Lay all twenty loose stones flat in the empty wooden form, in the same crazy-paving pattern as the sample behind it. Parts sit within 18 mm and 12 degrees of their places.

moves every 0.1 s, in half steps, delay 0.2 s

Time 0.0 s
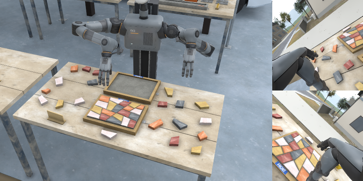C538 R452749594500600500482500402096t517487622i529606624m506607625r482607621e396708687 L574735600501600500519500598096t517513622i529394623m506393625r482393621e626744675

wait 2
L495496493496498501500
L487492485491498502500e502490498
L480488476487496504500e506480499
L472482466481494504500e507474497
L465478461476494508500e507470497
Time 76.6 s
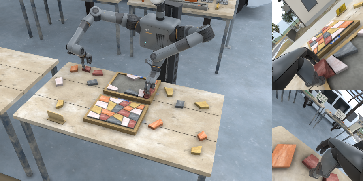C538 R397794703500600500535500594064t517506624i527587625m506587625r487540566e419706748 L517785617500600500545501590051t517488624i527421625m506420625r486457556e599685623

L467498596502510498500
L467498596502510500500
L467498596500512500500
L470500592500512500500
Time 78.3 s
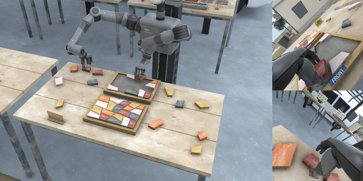C538 R397797703500600500535500594060t517508624i527585625m506584625r487540566e419707747 L504787657500600500558500582051t517488624i527421625m506421625r486457556e564685623

R500512500t500504500i500496500m500495500 L502518500
R502506500t500504500i500496500m500495500 L502522500
Rt500504500i500495500m500495500 L500520502
R500502500t500504500i500495500m500495500 L499516504
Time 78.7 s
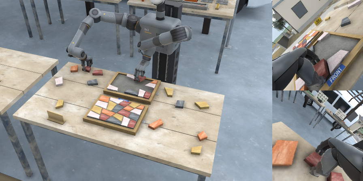C538 R397800703500600500535500594049t517513624i527580625m506578625r487540566e419708746 L504791658500600500558500582051t517488624i527421625m506421625r486457556e561688623

Rt500504500i499494500m500500499 L497510506
Rt500499500i499494500m500501500 L497506506498498502500
Rt500503499i500498499m500497499
Rt500510499i500496499m500494499r500501498 L500500502500500500500
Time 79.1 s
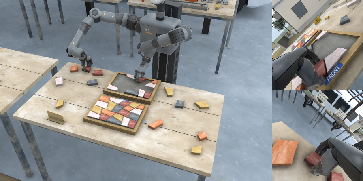C538 R397800703500600500535500594045t517514624i526576625m506577624r487540566e418708746 L503794658500600500557500582051t517488624i527421625m506420625r486457556e558690623

Rt501517497i500494498m500492498r500500497
Rt501517497r500500497
Rt501517497i499492499m500491498r500500497
Rr500500497
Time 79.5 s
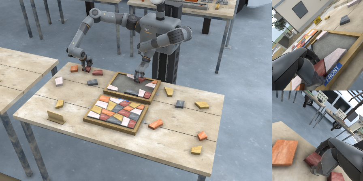C538 R397800703500600500535500594042t517516623i526575624m506575624r487540564e418708746 L503794659500600500557500582051t517488624i527421625m506420625r486457556e558690623

R502496498500498500500r500500497 Lt501487499i500506500m500507499
R505482495500494500500r500500497 Lt500496500i500502500m500502500
R512466488500486500500 L502498500t500501500i500499500m500499500
R520454481500478500500t502516498r500501498 L502494500t500501500i500499500
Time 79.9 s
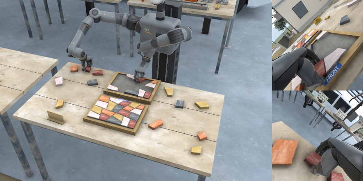C538 R398799702500600500533500594042t517516623i526575625m506575624r487540560e419708746 L503794659500600500557500582052t517488624i527420625m506420625r486457556e558690623

R527446475500470500500 L502490498t500502500i500498500m500498500
R530450471500466502500 L511478494500494500500t500502500i500498500m500498500
R530460469500464500500r500501499e504478489 L521468486500486500500t500505500i501494500m500494500r500501502
R531476467500462500500 L535474478500476500500t500510500i501489500m500489500r500501505
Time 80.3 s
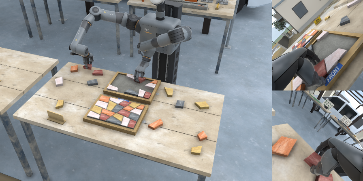C538 R403789697500600500512500599042t517516624i526575625m506575624r487541558e419704747 L504792658500600500556500583056t517491624i527418625m506418625r486457556e560689623

R533490468500462500500 L547488470500470500500t500512500i501487500m500486500r500503506
R533498468502462500500 L554496466500464500500r500502506
R531500467500464500500 L556500464500462500500r500501505
R530500469500464500500 L558500464500462500500
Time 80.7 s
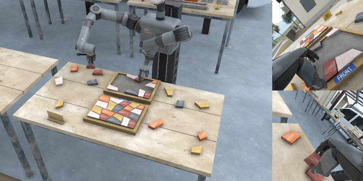C538 R410786690500600500483500599042t517516624i526575625m506575624r487542557e420701743 L513788652500600500536500593082t517503624i528404625m506404625r487460563e568686622

R530498469500464500500 L558500464500462500500i500499500r500500502
R530498469500464500500 L558500464500464500500
R533498468500462500500 L558500462498462500500e545498497
R533498468500462500500 L558500462498462498500e543498500
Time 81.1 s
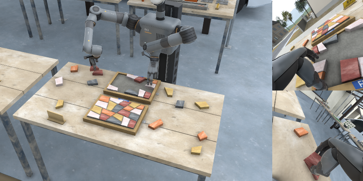C538 R416786683500600500457500590042t517516624i526575625m506575624r487542557e420701738 L526788644499600500509500600085t517504624i528403625m506402625r487460566e579687620

R530500469498462500500 L556500464500462498500
R530500469498464500500 L556500464500462500500
R532498470500464500500 L558500462500462500500
R533498468500464502500 L560500465500462500500
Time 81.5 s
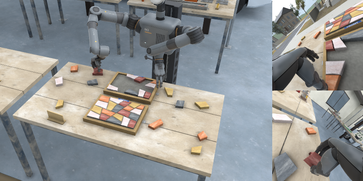C538 R423786676500600500433500574042t517516624i526575625m506575624r487542557e420700733 L538788636499600500480500598085t517504624i528403625m506402625r487460566e590687620

R533498468500462500500 L558500464500462500500
R530498469500462500500e506488479 L556500464498464498500
R530498471500464500500 L558500464498464498500
R530498469498464500500 L558498464500462500500
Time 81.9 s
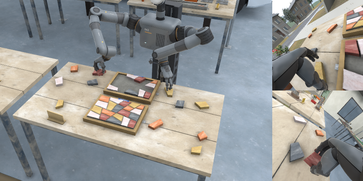C538 R430786669500600500415500552042t517516624i526575625m506575624r487542557e422698728 L551788628500600500453500588085t517504624i528403625m506402625r487460566e604689622

R530498469498462500500 L558500464500462500500
R530498469500462500500 L558500464500462498500
R530500469500464500500 L556500464500462500500
R531500467500464500500 L556500464498462500500
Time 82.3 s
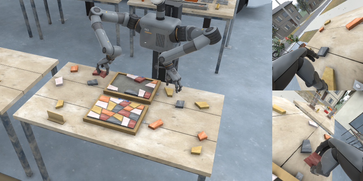C538 R437786663500600500404500526042t517516624i526575625m506575624r487542557e423697724 L563788620500600500430500571085t517504624i528403625m506402625r487460566e617691627

R531498467500462500500 L558500464498462498500
R530498469498462500500 L558500464500462500500
R530498469498464500500 L558500464500462500500
R532498470500464500500 L558498464500462498500
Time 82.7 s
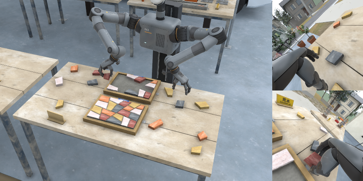C538 R443786655500600500400500498042t517516624i526575625m506575624r487542557e424697721 L576788612499600500412499548085t517504624i528403625m506402625r487460566e627694633

R532498470500462500500 L556500464500464500500
R530500469498462500500e509492487 L556500462500462500500
R530498469498464500500 L556500464500462500500
R530498469500464500500 L558498464498462498500
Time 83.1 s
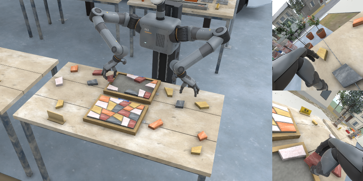C538 R450786648500600500404500470042t517516624i526575625m506575624r487542557e425696717 L588788603499600500402499521085t517504624i528403625m506402625r487460566e634697637

R530498469500464500500 L556500466498464498500
R528498469498462500500 L554508466500464500500
R528498469498462500500 L554516466500464500500
R530498469500464500500 L544520472500472500500
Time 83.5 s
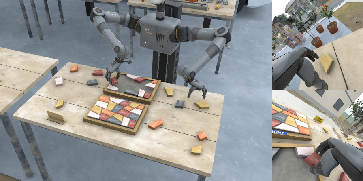C538 R457786641500600500417500445042t517516624i526575625m506575624r487542557e426695715 L601789595500600500400500492085t517504624i528403625m506402625r487460566e636698639

R531498467500464500500 L533520478498478500500
R530500469500462500500 L521514488498486500500
R530498471498462500500 L509506496500494500500
R530498471498464500500 L504500499500498500500
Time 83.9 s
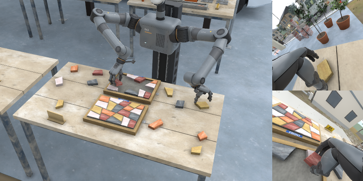C538 R464786634500600501436500424042t517516624i526575625m506575624r487542557e427695713 L608793590500600500403500475085t517504624i528403625m506402625r487460566e635699638

R528498471500466500500
R523502476500472500500 L500500500
R518506481498478498500
R512506490498486498500
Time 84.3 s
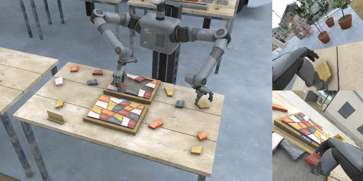C538 R469786629499600500455500411042t517516624i526575625m506575624r487542557e428696711 L609793590500600500403500474085t517504624i528403625m506402625r487460566e635699638

R505504495500494500500
R502502498500498500500
hold
R500498500
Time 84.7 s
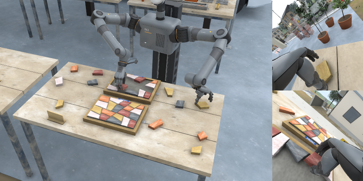C538 R471787627500600500463500407042t517516624i526575625m506575624r487542557e428697709 L609793590500600500403500474085t517504624i528403625m506402625r487460566e635699638

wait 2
R502504500500498500500 L500514500t500495500i500504500m500504500
R502512500500496500500 L500528500
R500514500 L500530500t500496500i500504500m500504500
R500514500 L500522500t500496500i500504500m500504500
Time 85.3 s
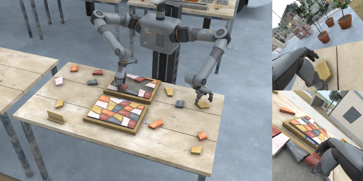C538 R472788626500600500464500407042t517516624i526575625m506575624r487542557e428698709 L609795590500600500403500474080t517501624i528405625m506404625r487460566e634700636

R500516500e506500489 L500514502t500496500i500504500m500504500
R500520500e504502491 L502508502t500496500i500504500m500504500
R503516496 Lt500496500i500504500m500505500
R501512494 L500502500t500496500i500504500m500505500
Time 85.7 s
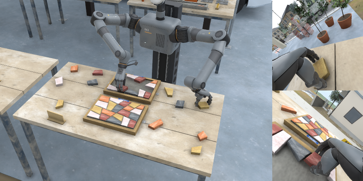C538 R471792626500600500465500406042t517516624i526575625m506575624r487542557e428699707 L608800590500600500403500474070t517496624i527410625m506409625r487460566e633700635

R499506494 Lt500496500i500504500m500505500
R499504496 Lt500499500i500501500m500501499
R501502496 Lt500492500i500503500m500503499r500500499
Lt501486500i500506500m500506499r500500497
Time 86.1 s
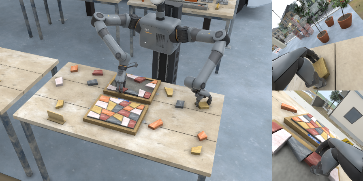C538 R472795625500600500465500406042t517516624i526575625m506575624r487542557e429700706 L609800590500600500403500474064t517494624i527413625m506413625r487460566e632700635

R500500500 Lt501484499i500507500m500508499
Lt501484499i499508500m500509499r500500497
Lt501484499i499509500r500500497
Lr500500497
